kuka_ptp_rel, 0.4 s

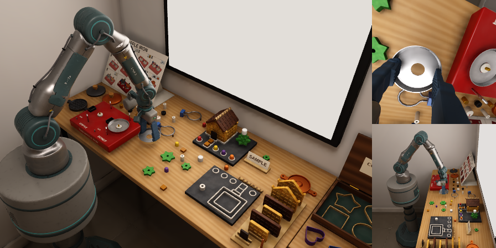R joints 3 37 121 18 25 -26, 484 4 72, -2 13 -99, -11 99 13, 70. Torso joints 271. Base. Camera -216 -1058 1139, 52 57 -63, 74 -67 0

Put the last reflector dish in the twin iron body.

PTP_REL {A1 -9.22, A2 -7.11, A3 2.59, A4 -1.43, A5 3.25, A6 11.00}
GRIP(82.4)
